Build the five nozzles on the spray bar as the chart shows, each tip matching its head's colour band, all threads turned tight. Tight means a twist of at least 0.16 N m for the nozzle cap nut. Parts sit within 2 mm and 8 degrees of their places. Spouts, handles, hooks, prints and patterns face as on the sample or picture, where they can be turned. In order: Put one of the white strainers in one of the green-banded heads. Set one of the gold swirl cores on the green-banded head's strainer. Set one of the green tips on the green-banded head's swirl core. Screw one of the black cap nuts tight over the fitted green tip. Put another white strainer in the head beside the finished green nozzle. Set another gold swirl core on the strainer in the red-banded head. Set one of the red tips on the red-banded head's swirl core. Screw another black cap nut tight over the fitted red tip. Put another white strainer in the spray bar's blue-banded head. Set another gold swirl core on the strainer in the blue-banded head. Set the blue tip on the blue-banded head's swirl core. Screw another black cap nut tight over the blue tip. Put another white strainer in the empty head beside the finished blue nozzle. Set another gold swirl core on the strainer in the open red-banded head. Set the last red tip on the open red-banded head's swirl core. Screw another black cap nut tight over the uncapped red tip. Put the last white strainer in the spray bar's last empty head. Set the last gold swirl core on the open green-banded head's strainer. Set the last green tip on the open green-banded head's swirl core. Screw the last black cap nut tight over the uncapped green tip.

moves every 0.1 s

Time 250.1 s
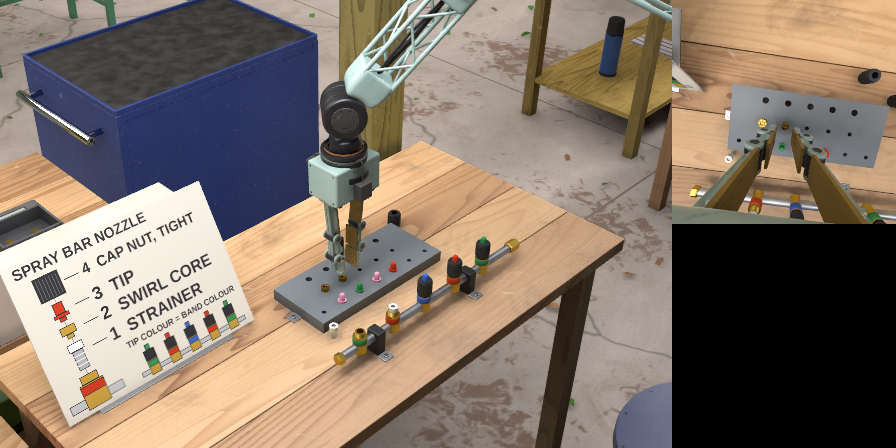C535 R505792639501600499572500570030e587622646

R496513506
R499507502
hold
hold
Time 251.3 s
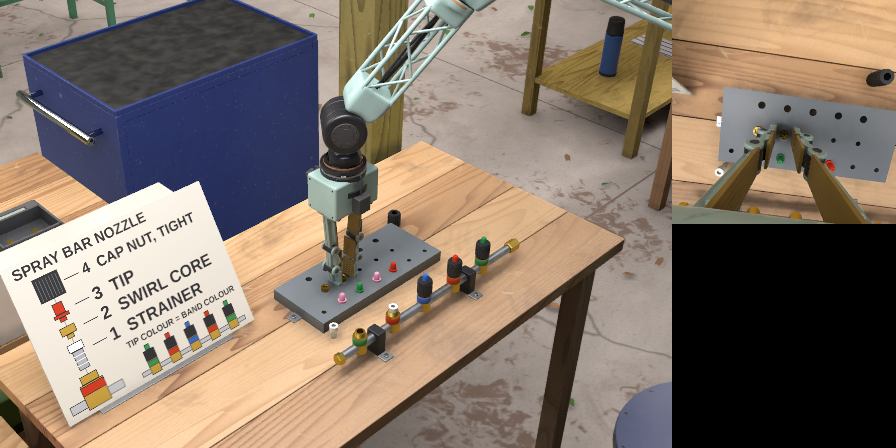C535 R504799640500600500572500570030e584628647

hold
R500500500500500500483
hold
hold
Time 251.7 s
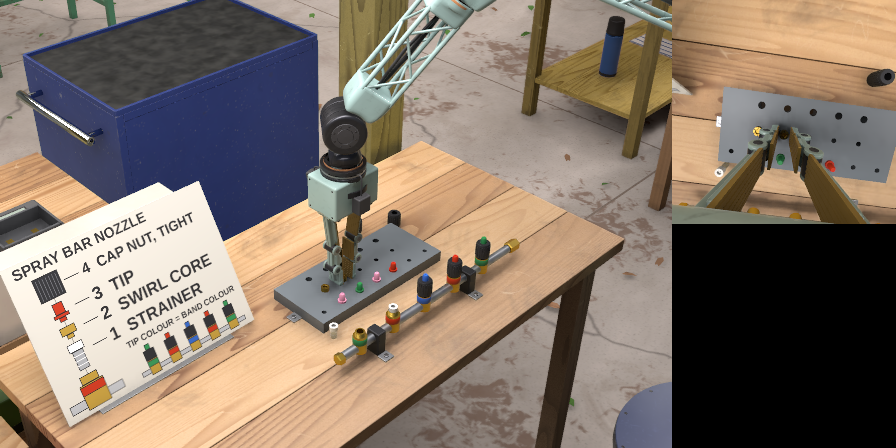C535 R504799640500600500572500570017e584628646

hold
hold
hold
R500493500500500500495
R501485498
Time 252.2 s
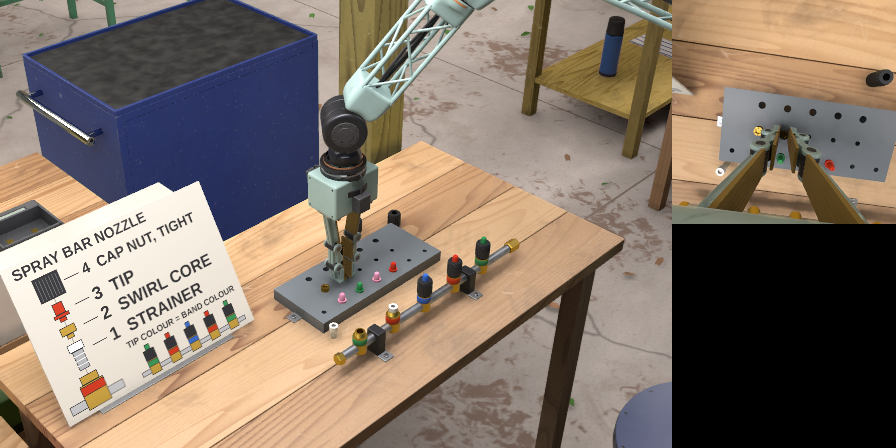C535 R504798640500600500572500570017e584628647

R504475494
R507471488
R512470479
R516473471
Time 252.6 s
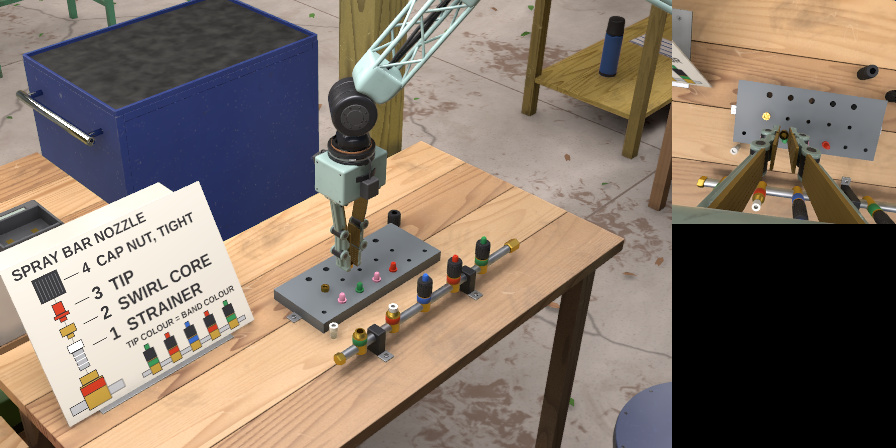C535 R508786634499600500572501570017e590618644

R519478467
R520482466
R522486465
R522488463
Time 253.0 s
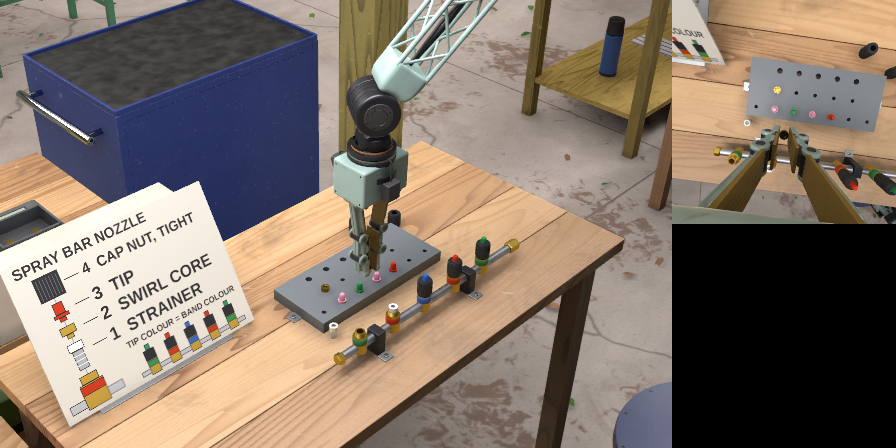C535 R517778619499600501572500570017e597608634

R522493463
R521497464
R519502468
R516507473
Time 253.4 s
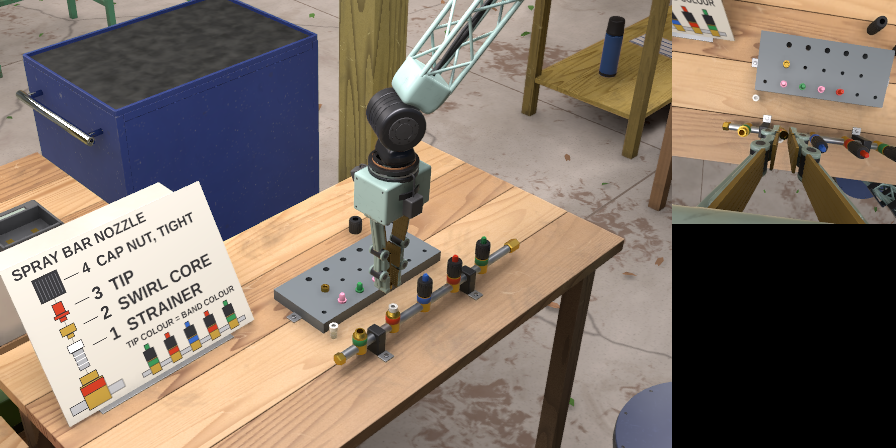C535 R526778604499600501572500570017e602604625

R510510482
R505510492
R501506498
hold
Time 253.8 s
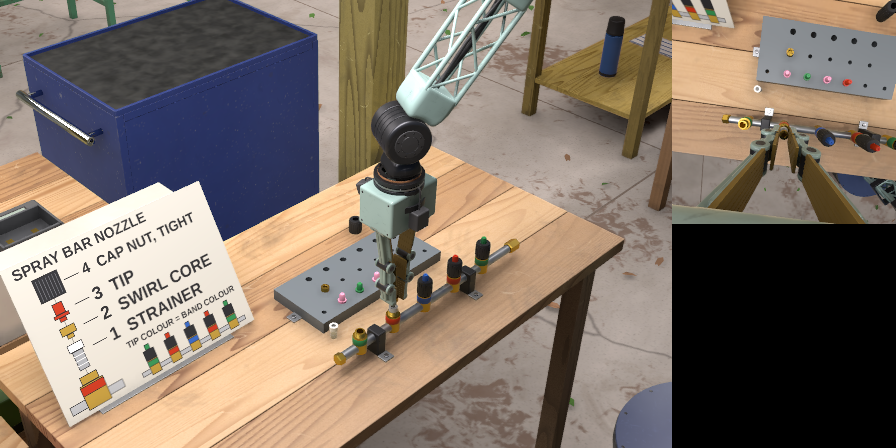C535 R528781601500600500572500570017e601606621

hold
R500500500
hold
R500503500
R500506500
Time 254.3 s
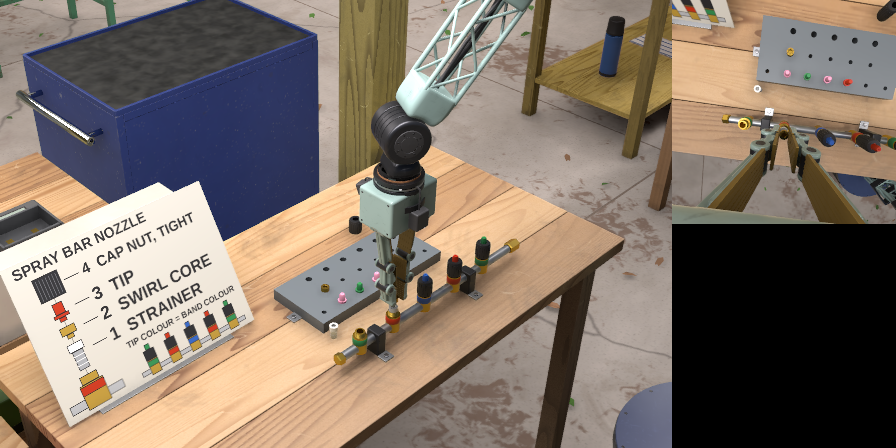C535 R528782601500600500572500570017e601606622

R500507499
R500506500
R500505500
R500505500
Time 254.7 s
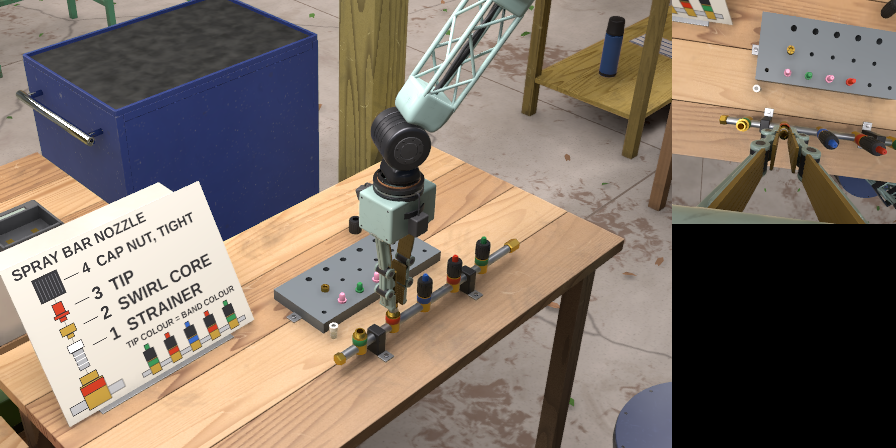C535 R528784601500600500572500570017e600608621

hold
hold
hold
R500501500500500500513
hold
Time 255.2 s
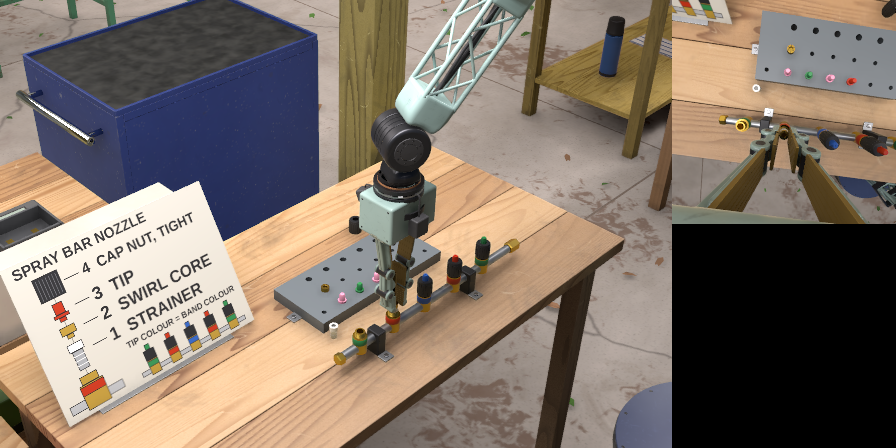C535 R528785601500600500572500570017e600609621

hold
hold
hold
hold
R500491500
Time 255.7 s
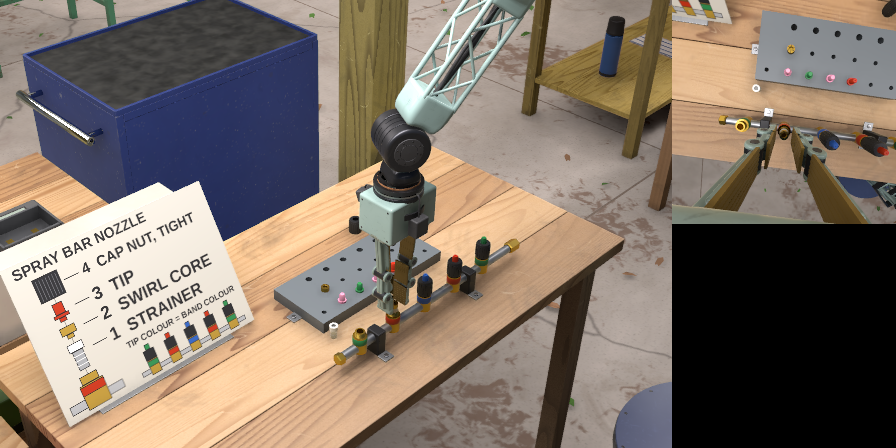C535 R528785601500600500572500570030e600609621

R501483503
R502482517
R502490533500500500496
R502498545
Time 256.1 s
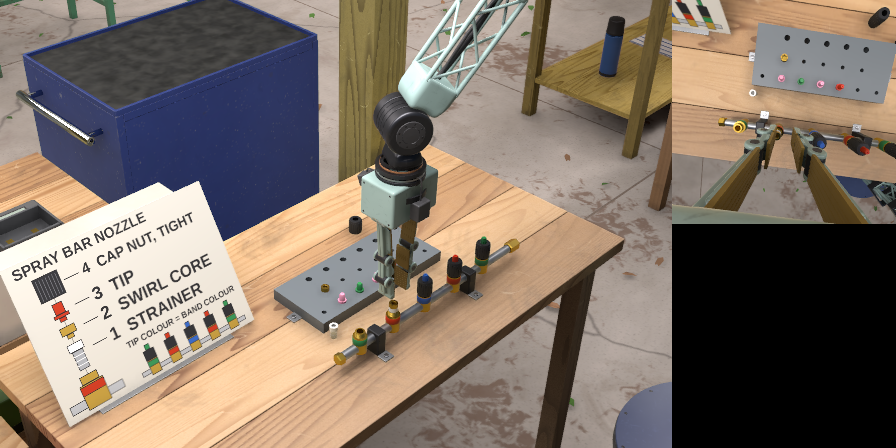C535 R528779608499600500572500570030e602603626

R503502550
R504507552
R504511552
R504514550
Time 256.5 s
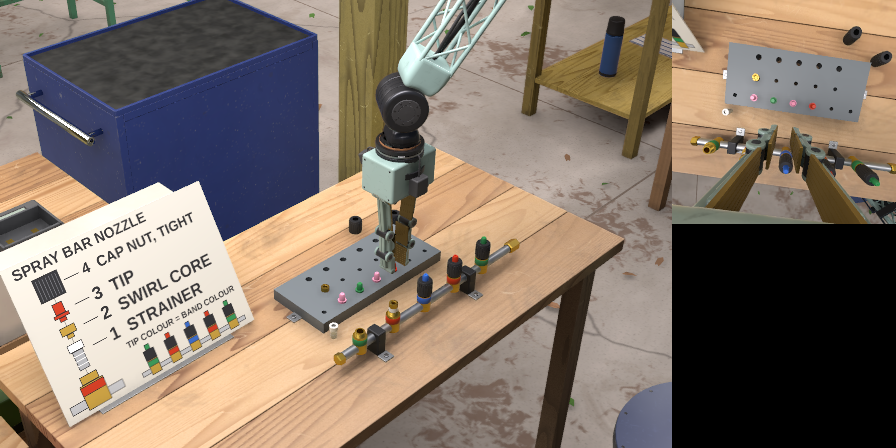C535 R530782630500600499572501570026e600602640

R503516547
R503517538
R502517528
R501515517
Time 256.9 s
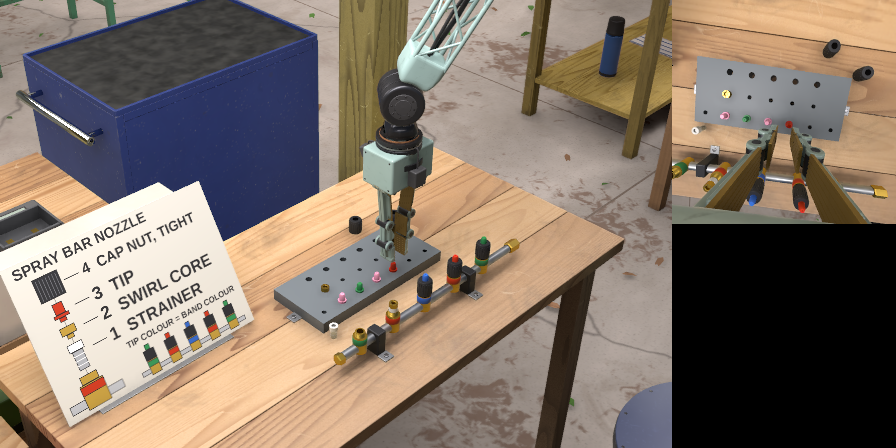C535 R530788646500600499572501570026e596606651

R501513508
hold
R500502501
hold
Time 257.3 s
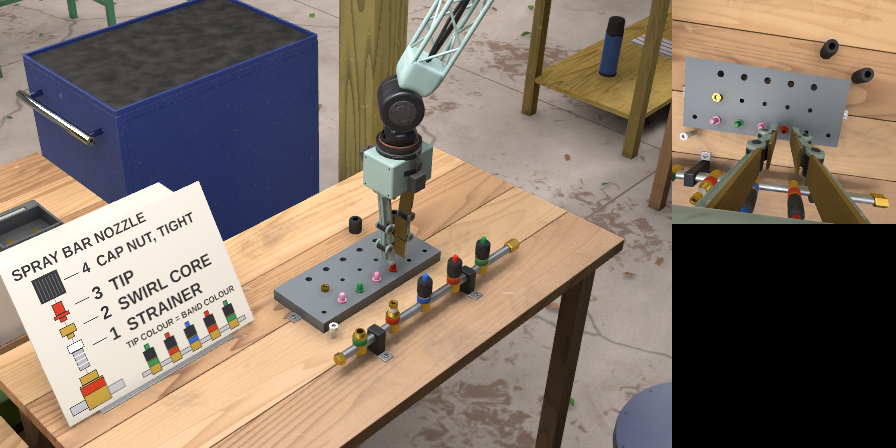C535 R531792649500600500572500570026e595608652

hold
R500506499
R500512499
R499514500
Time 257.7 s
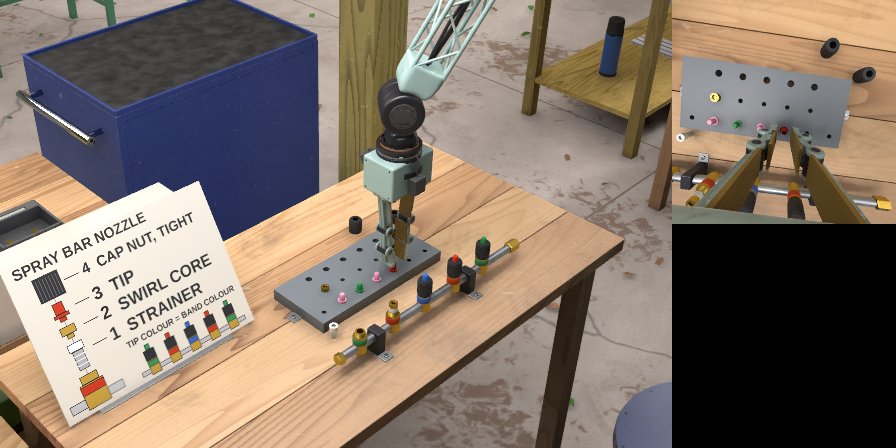C535 R531794649500600500572500570026e594610651

R500511500
R500508500
R500506500
hold
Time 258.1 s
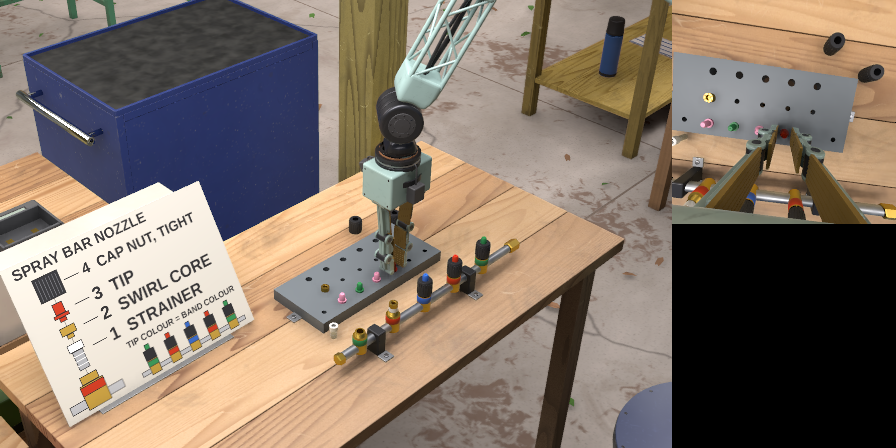C535 R530798649500600500572500570026e592613651

hold
R500500500500500500482
hold
hold
hold
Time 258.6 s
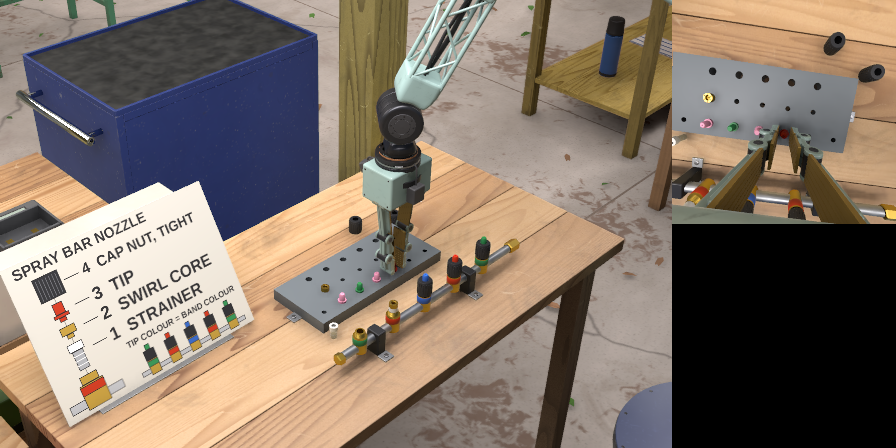C535 R530798649500600500572500570016e592613651

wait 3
R500500500500500500497
R500500500500500500497
R500500500500500500497
R500500500500500500504
hold
hold
R500493500
R500485499
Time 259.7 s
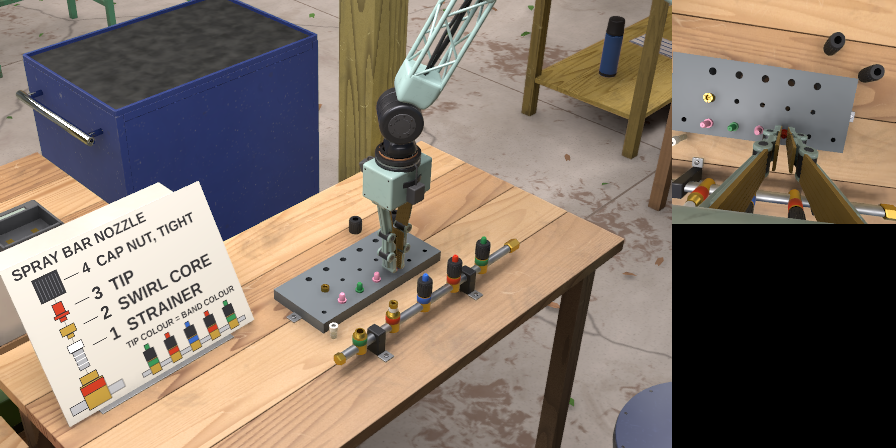C535 R530798649500600500572500570011e592612651

R500475494
R499470487
R499468476
R497469467
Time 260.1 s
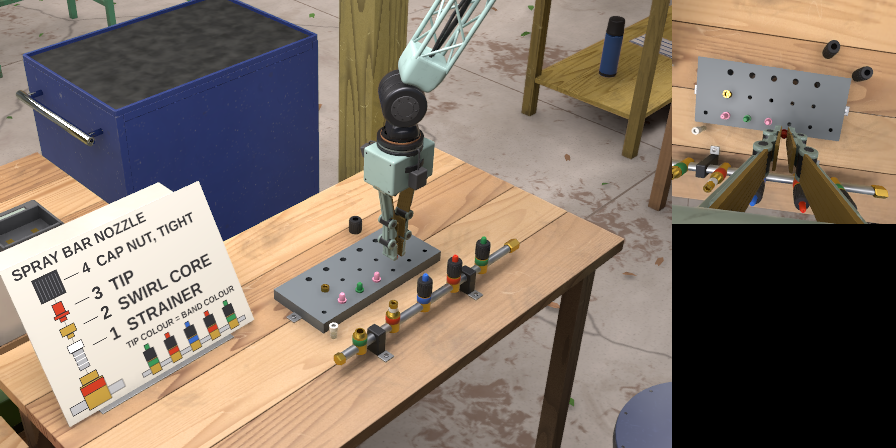C535 R530786643499600500572501570011e598604648

R497474461
R497479458
R497485456
R497488455
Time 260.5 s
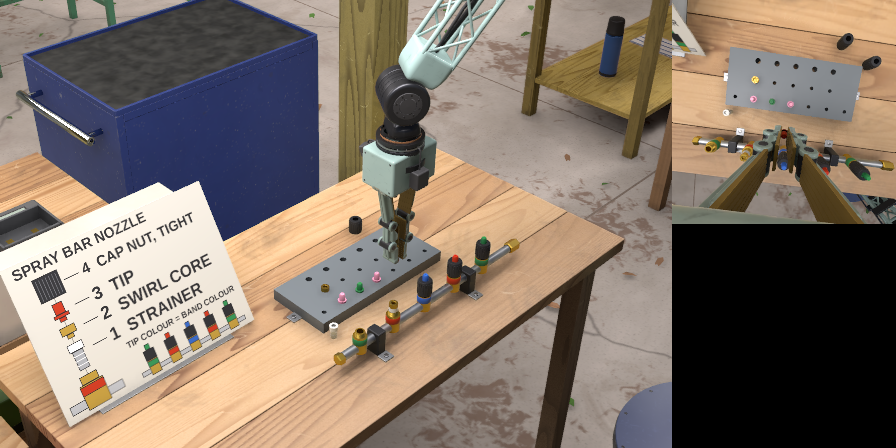C535 R529776626500600501572499570011e603600637

R496492454
R497496455
R497502460
R498507469
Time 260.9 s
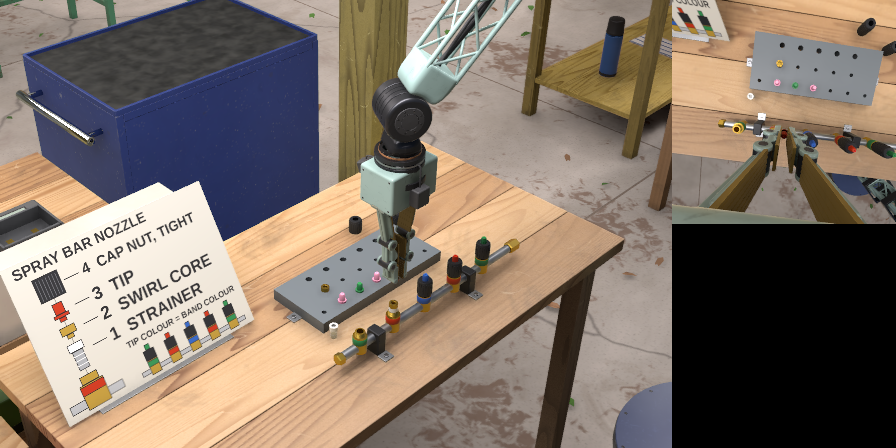C535 R528774607500600501572499570011e604601625

R498510480
R499510490
R500506497
hold
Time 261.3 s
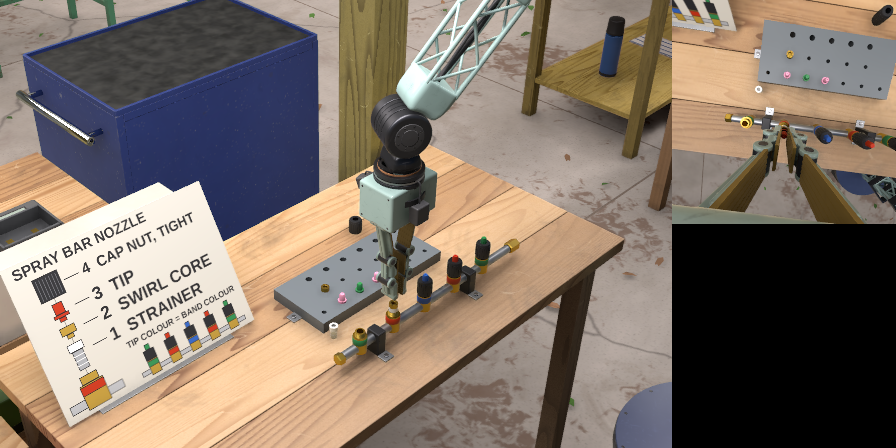C535 R528778601500600500572500570011e603604622

hold
hold
R500503500
R500506499
